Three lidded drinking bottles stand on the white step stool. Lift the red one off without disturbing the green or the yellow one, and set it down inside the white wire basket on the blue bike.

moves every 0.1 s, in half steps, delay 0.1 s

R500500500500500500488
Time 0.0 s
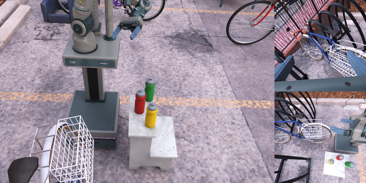C543 R491650502457533416423535553110e446586580

R506508501501496502500
R513520505505488505500
R522536510511480507500
R531548514514472510500
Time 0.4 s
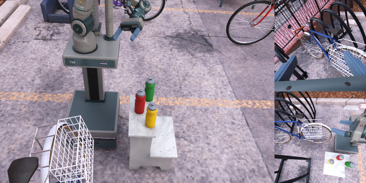C543 R493653503461534414419532550098e446586580

R535554515515468512500
R537558516515466512500
R537560518515466512500
R537560518515466512500
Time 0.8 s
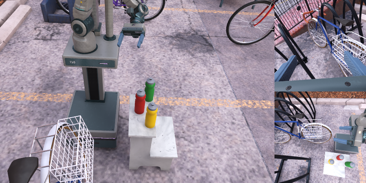C543 R500665506478541411408520532098e447587581

R534558519517468513500
R534560519517466513500
R532560520515466512500
R531560522515466512500
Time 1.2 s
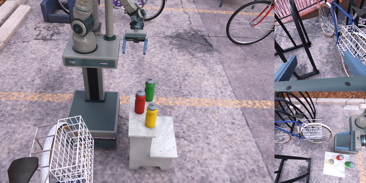C543 R508677510495549413401508510098e450587580

R531564524517466513500
R530572528518466511500
R529580532517466513500
R529582534515466512500
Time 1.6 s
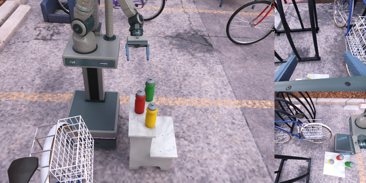C543 R514692516511560420401499486098e454588578

R527580534515466512500
R523578533515468512500
R521576532517468513500
R521574532517466513500e537518483
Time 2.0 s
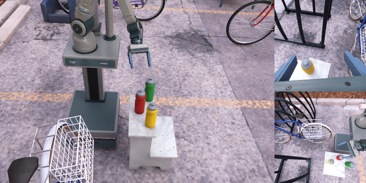C543 R520709523522570432408493462098e462592575

R517570531517466513500e535520482
R513568532515466512500
R511568530516466510500
R509566529518466511500
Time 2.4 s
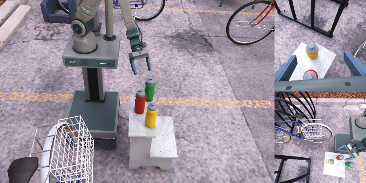C543 R523724530530579447421490440098e470596570

R507562529517466513500
R503560528515466512500
R501558527515466512500
R500556525515466512500
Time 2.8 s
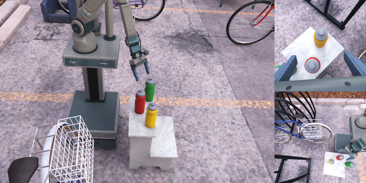C543 R524738536534587465439492421098e476602562

R498554524517466513500
R494556525517468513500
R487566526514472510500e511552422
R484580529510476509500e511574402
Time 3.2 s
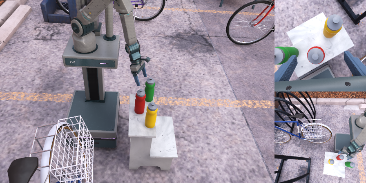C543 R523750541531594484460497408098e480609551

R480580524507486506500e511580408
R479566517e511570431
R484540513e508546459
R493518504e504520484
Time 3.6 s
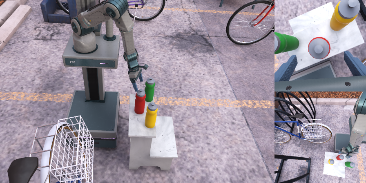C543 R519765545529595490469500405098e483624533

Re500504498
hold
hold
hold
R504522499
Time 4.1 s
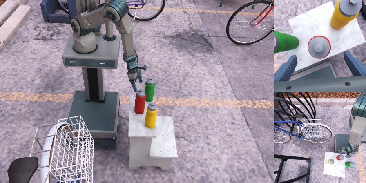C543 R519766546529595490468500405098e483627531

R511546499
R517566498502498500500e521574460
R519570497e517582459
R519568497e518576470
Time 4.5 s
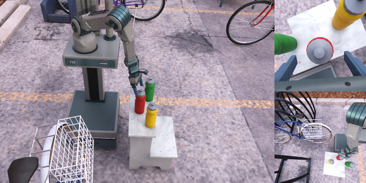C543 R521777545529595491469500405098e487636527

R517558496e518564484
R514544495e513546489
R509530496e510532494
R504516499e505518497
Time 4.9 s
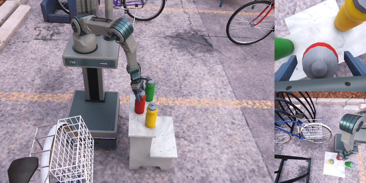C543 R525788544529595491469500405098e490650522

Re500506498
hold
hold
hold
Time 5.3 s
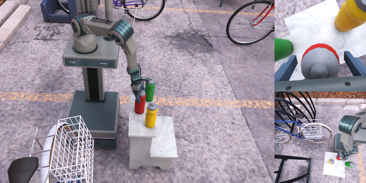C543 R525789544529595491469500405098e491652522

R500500500500500500470
hold
hold
hold
R500496500
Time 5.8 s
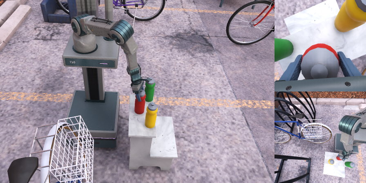C543 R525789544529595491469500405071e491652522

R500476500500500500496
R500452500
R500424500
R498406500
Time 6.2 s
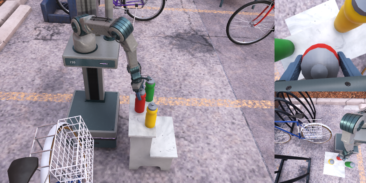C543 R525784544529595491469500405071e490647523

R493394494
R485394486
R471402470500498498500
R456414454499494498500
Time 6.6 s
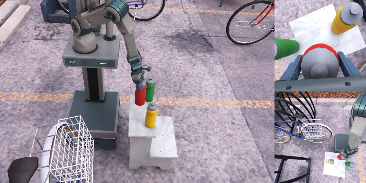C543 R524763543529595491469500405071e482624532

R445426441499492498500
R441434433500492498500e403444500
R435442430500492498500e402454498
R432446427499494498500e408460504
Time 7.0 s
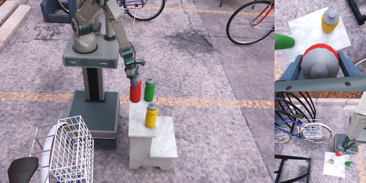C543 R513747532531595492474501403071e463609535

R431450429499494498500
R432452427500492498500
R432454425500492498500e442472526
R432452427499492498500e459474533
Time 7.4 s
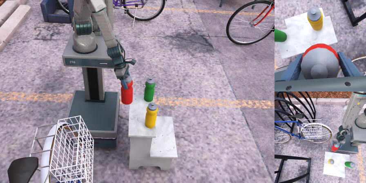C543 R499736516534594494479501402071e445601536

R434450427499492498500e467476531
R432450427499494498500e467482523
R432452425499494498500e466490514
R432454427500492498500
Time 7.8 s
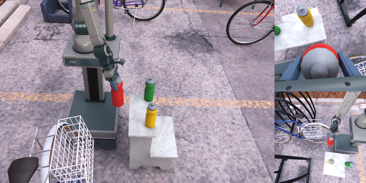C543 R484725501536593495485501401071e436596542

R430454425500492498500
R430456425499492498500
R430456425499492498500
R430458425499492498500
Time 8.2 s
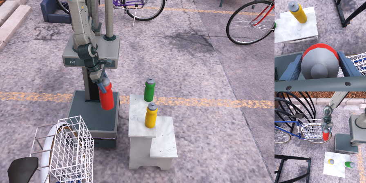C543 R470715485538593497491501400071e430595543

R428462424499492498500
R429466422499492498500e485518471
R427470422500494498500e487524464
R428474420500494498500e490528458
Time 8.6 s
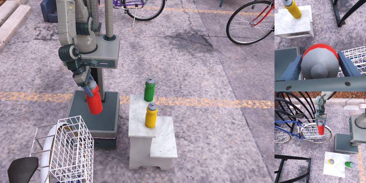C543 R454707469539592499497500400071e425598538

R426480419498494500500e488534451
R426486419498494500500e491540446
R424496419499494498500e491550440
R426504419499494498500e492562434
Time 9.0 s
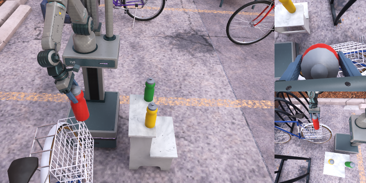C543 R439703452540592501501500400071e423605528

R431516423499492498500e484570432
R440526429499490498500e486576434
R456534447499492498500e487568447
R475534467499494498500e488550464
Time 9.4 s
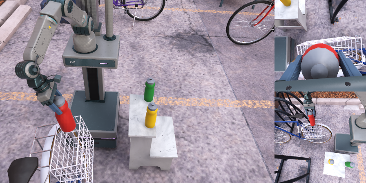C543 R424705436542591503507500400071e420620513

R489520485
hold
R500500500
hold
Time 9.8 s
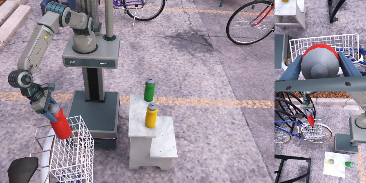C543 R420710431543590504510499401071e418627509

R502504500
R504524499
R508546500
R512566501
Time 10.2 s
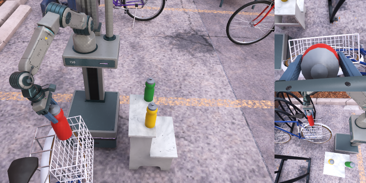C543 R421713431542590504510499401071e419627508

R514576502
R516586502
R516594500
R516596500
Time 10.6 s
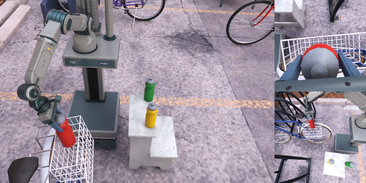C543 R424731431543590504510500401071e419634504

R516596500502500500500
R518596502
R520594501
R520590503
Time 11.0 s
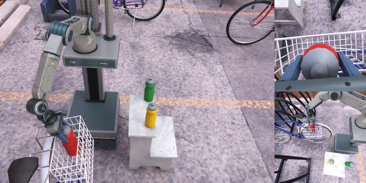C543 R428751431542590505510501401071e420645499

R518584502
R516574502
R514562502
R512550501
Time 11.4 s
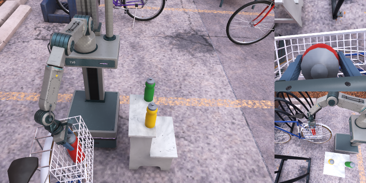C543 R432768432542590505511501401071e421657495

R510540501
R506530501
R504520501
R502510500
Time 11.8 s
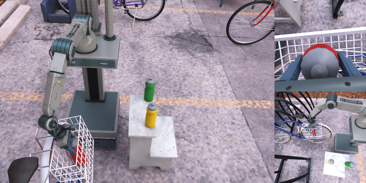C543 R434776432542590505510500401071e422664494

hold
hold
R500500500500500500539
hold
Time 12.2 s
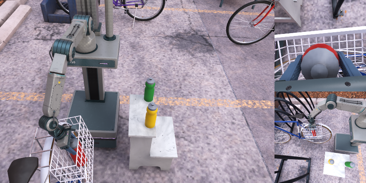C543 R434777432542590505510500401074e422665493

hold
hold
R498490500
R494470500
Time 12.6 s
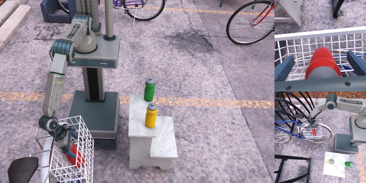C543 R434777432542590505510501401110e422665493

R488446499
R482424499
R478410498e487436517
R476400498
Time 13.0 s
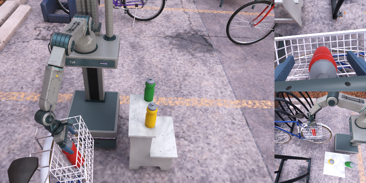C543 R431764432542591505510500401110e422657495

R476400498
R478402497500498500500
R482414498
R484430498
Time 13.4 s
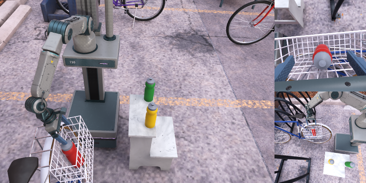C543 R426744431542591505511500401110e420644499

R490456499
R496480501
hold
hold
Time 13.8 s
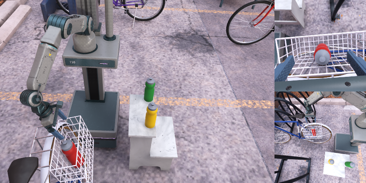C543 R424736431542591505511500401110e419638502

hold
hold
hold
hold
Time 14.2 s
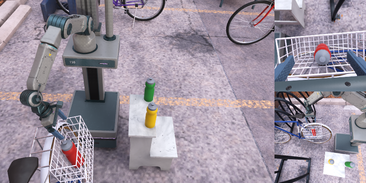C543 R424736431542591505511500401110e419638502

hold
hold
hold
hold
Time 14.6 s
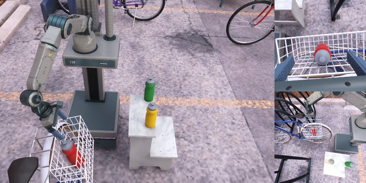C543 R424736431542590505511500401110e419638502

done
